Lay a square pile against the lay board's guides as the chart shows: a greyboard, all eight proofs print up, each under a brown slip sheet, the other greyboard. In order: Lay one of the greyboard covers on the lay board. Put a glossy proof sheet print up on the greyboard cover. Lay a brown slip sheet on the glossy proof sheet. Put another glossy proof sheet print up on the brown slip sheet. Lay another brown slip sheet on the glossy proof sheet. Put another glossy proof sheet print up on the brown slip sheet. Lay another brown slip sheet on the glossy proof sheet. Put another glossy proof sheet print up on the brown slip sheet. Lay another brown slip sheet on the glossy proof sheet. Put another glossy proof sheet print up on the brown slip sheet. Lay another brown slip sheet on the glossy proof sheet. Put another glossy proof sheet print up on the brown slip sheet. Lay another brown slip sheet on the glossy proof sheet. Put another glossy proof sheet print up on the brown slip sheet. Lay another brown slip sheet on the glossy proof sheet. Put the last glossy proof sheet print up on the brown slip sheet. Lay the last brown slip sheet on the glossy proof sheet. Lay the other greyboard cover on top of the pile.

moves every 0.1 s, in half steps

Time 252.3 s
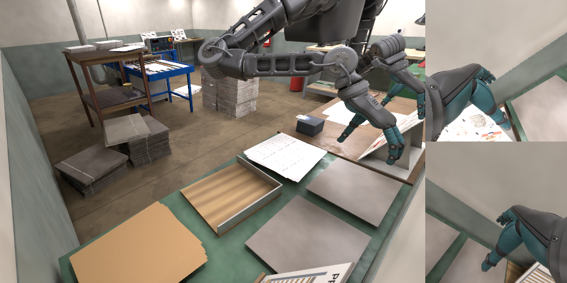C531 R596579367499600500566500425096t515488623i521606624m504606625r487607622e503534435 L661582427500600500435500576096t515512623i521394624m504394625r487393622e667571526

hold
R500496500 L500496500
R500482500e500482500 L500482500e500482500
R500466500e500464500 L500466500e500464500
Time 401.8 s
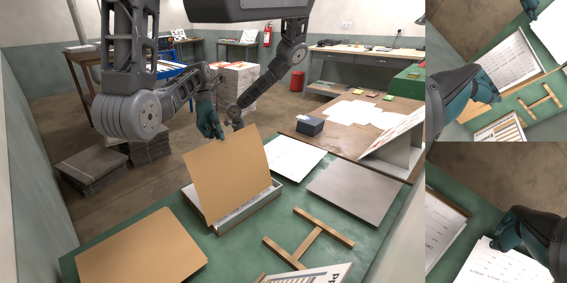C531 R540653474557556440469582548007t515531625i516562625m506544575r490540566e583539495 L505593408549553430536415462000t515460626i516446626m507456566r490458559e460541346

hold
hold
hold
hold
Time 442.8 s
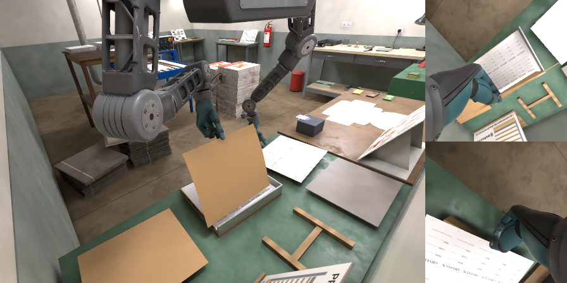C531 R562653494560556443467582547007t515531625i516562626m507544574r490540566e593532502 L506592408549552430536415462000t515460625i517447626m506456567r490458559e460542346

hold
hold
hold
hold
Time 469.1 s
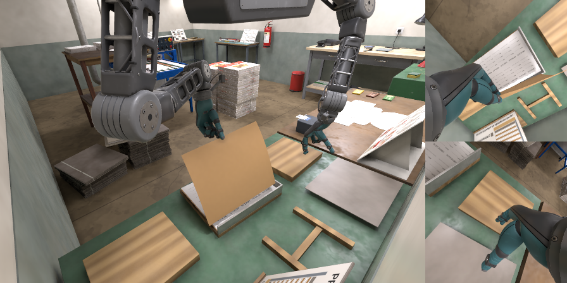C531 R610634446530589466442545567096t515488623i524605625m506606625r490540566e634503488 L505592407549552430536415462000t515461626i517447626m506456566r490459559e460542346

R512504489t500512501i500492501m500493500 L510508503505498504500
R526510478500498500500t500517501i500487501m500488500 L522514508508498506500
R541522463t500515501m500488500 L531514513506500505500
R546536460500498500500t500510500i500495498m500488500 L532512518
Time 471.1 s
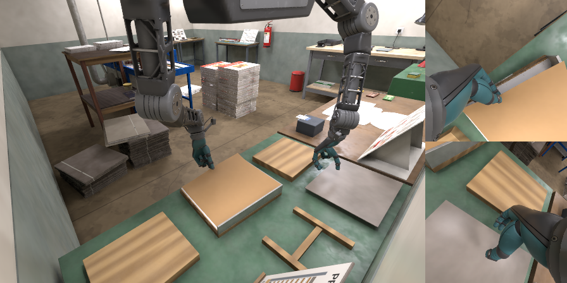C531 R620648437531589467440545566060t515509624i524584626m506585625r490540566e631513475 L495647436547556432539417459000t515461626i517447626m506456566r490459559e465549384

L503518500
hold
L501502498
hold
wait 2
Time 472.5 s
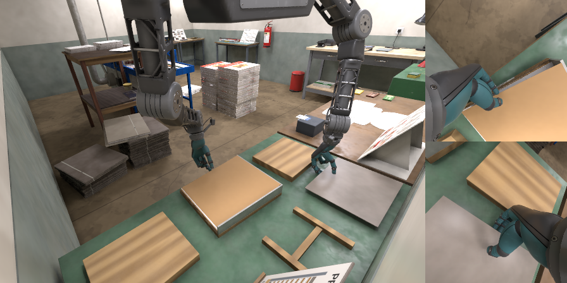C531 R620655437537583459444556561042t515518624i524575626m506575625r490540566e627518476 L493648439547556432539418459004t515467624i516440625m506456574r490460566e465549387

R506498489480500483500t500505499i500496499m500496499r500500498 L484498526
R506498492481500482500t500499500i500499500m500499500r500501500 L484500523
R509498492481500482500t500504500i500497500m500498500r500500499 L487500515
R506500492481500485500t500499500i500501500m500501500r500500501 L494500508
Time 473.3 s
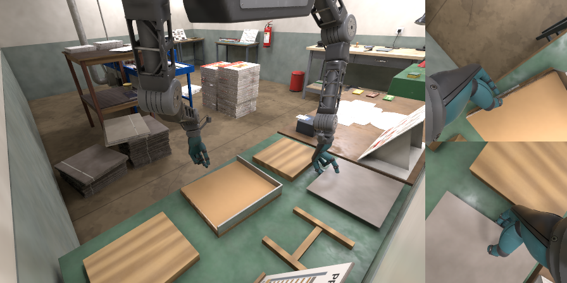C531 R623653434550566445455575549038t515520624i524574625m506572625r490540566e621521485 L489648444547557432539418459004t515467624i516440626m506456574r490460566e464548392

hold
Rm500503501
Rt500504500i500501500m500497501 L498500499t500506500i499494500
R503498497498500499500 L490498497t500511500i499489500
R503496497497500497500t500504500m500495500 L476496491e479500491
R501490498497500497500t500504500m500494499 L457496486
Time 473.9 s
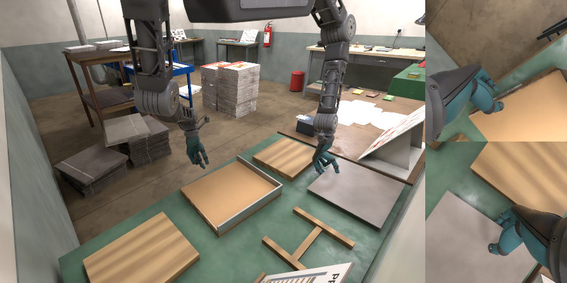C531 R623653433551565444456576548033t515524624i524575625m506568626r490540566e621521486 L486647442547557432539418459019t515477624i515430626m506456574r490460566e462548391

R498488499495500496500m500499499 L440494479
R498484499494500495500t500503500 L428490471
R499482502492500494500t499503500m500501500 L416490464501500498500
R500482503492500491500t499503500 L409490459
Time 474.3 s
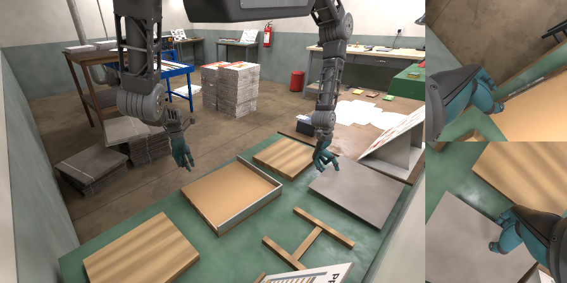C531 R623649433554560441459580544029t515528624i524575625m506569625r490540566e621520489 L469645436547557433539418458020t515478624i515429626m506456574r490460566e454548384

R499482502492500491500t500503500 L410490455503500503500
R499482502489500491500t500503500 L414490453506500505500
R499484502489500491500t500503500 L414490453508500506500
R499486502489500491500t500500501 L413490452511500506500
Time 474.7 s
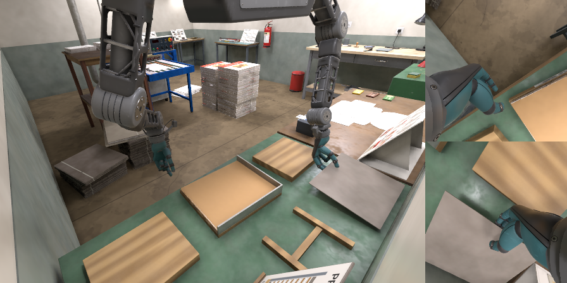C531 R623645433558552437465585539025t515531624i524575625m506569626r490540566e618519494 L450643426545562436542422454020t515478624i515429626m506456574r490460566e445545372

R498486499489500491500t500502499i500498500m500497499r500500499 L417490450514500509500
R499488502491500492500t501509497i499494499m500493498r500500497 L430492453512500510500
R497490503492500494500t502517494i499491499m500490497 L442492460511500509500
R499492504492500494500t502515494i499492498m499491496r500500497 L459494471509500505500e478480464
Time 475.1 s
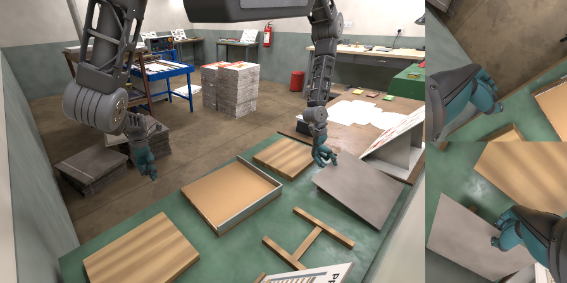C531 R623643434560545434470589533006t516543620i523568624m506562624r490540563e616519498 L436642416541570442547429447020t515478624i515429626m506456574r490460566e439540359

R499496502492500494500t501511496i500493499m499492497r500500497 L472498480506500502500e482486478
R499498502i500495499 L486500491503500503500
R499498502498500496500r500500497
Rt500506499i500498500m500493498 L500500500
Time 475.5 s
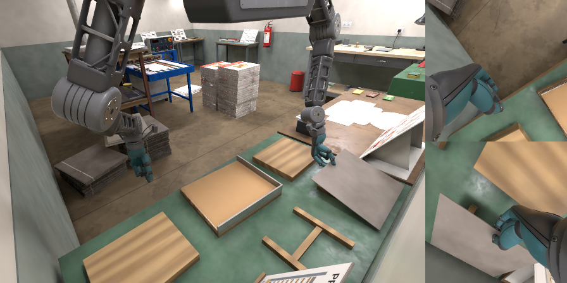C531 R623642434562540432473591530000t516547619i523562623m506560623r490540560e614520499 L433642415540572443548431446020t515478624i515429626m506456574r490460566e437538355

R499500502500500500500t500506498i500498500m500492498r500501497
R500500500t501507498i500497500
Rt501508497i500496499m500490497r500501498
R500498500r500501498
R503488497t501510496
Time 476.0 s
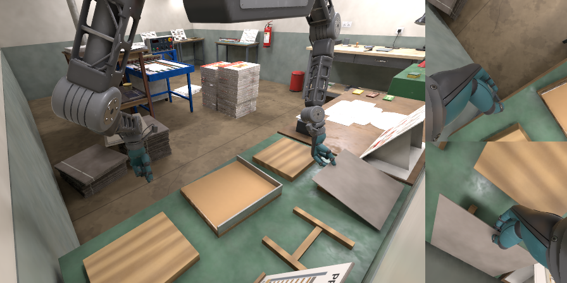C531 R623641434562541433472591530000t517546621i523560623m506559625r490542556e614519499 L433642415540572443548431446020t515478624i515429626m506456574r490460566e437538355

R505474494502500501500m499490496r500501499
R510456490e521468512
R513440487503500503500t501511495i499497499e527456514
R517424483505500504500
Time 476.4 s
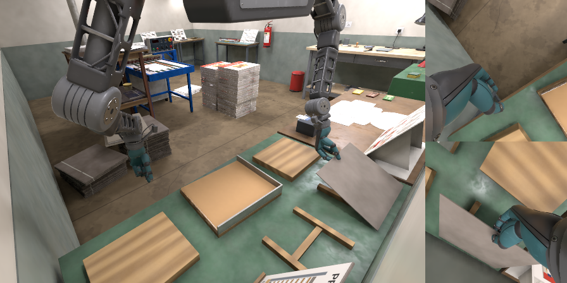C531 R625631431561543434470590532000t516546621i523560623m506559625r490543556e619513501 L433642415540572443548431446020t515478624i515429626m506456574r490460566e437538355

R523412475503500503500m500490495
R524404473503500503500
R519398480
R509394492
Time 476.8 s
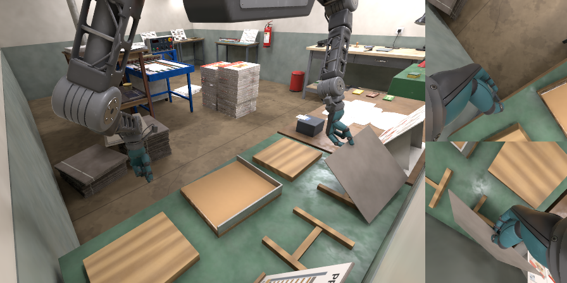C531 R629610427560546435469589534000t517545622i523561624m506558624r490543556e627498504 L433642415540572443547431446020t515478624i515429626m506456574r490460566e437538356

R495398506500502500500
R476416514
R457438514
R430460507498502499500t499514494m500491496
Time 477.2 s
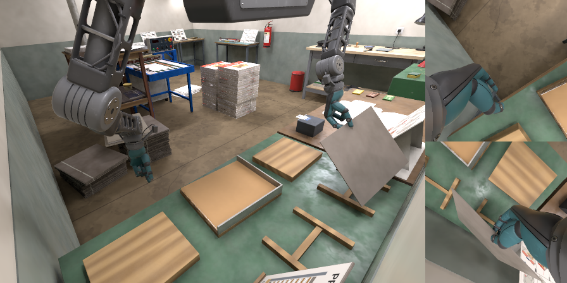C531 R622593430559547435469588535000t518545622i523561624m506558624r490543556e629483508 L433642415540572443548431446020t515478624i515429626m506456574r490460566e437538356

R408472502
R396480494498504499500
R393486492
R393490492498504499500
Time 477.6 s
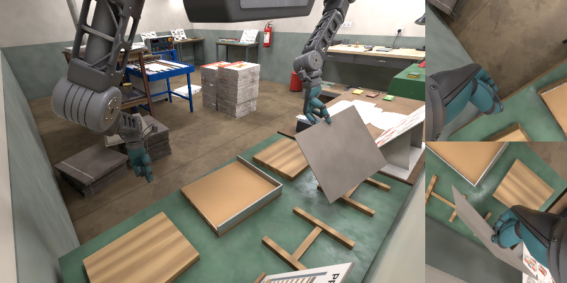C531 R599590428558546433470589535000t518545622i523561624m507559625r490543556e627489508 L433642415540572443548431446020t515478624i515429626m506456574r490460566e437538356

R391494493e472572500
R392498496500502500500
R390498498
R390500498497502500500
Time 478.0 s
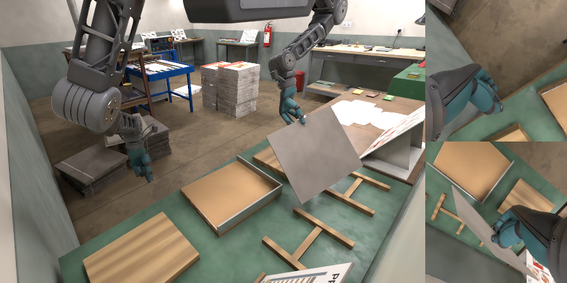C531 R576589427557546432471589536000t518545622i523561624m507559625r490543556e620505507 L433642415540572443548431446020t515478624i515429626m506456574r490460566e437538355

R390500498
R392500499500502500500
R392500499
R392500496500502500500e421568489
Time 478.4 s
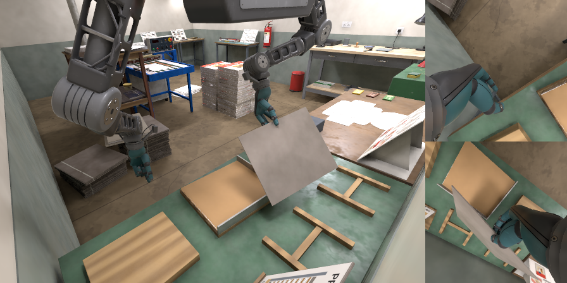C531 R552589426556546431471589536000t518545622i523561624m507559625r490543556e607522504 L433642415540572443548431446020t515478624i515429626m506456574r490460566e437538355

R392500496t499515493i500496500e415562490
R390500498500502500500e413554486
R390500498e412548482
R390500498502502501500e410542480
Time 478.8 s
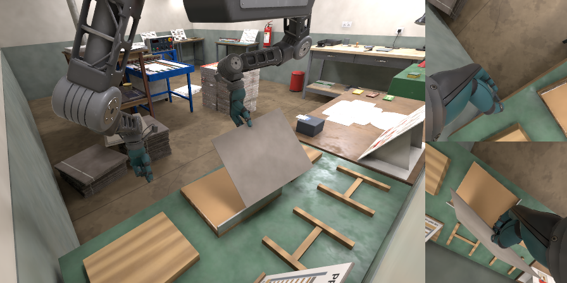C531 R528589426555547430471588537000t518545622i523561624m507559625r490543556e588534501 L433642415540572443548431446020t515478624i515429626m506456574r490460566e437538356

R392502499
R395502499
R398500499
R410500499
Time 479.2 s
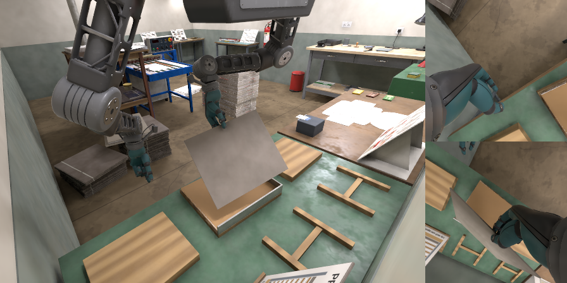C531 R506590425554547430471588537000t518545622i523561624m507559625r490543556e568541496 L433642415540572443548431446020t515478624i515429626m506456574r490460566e437538355

R429502498
R452502499502502501500
R467500499
R484500500
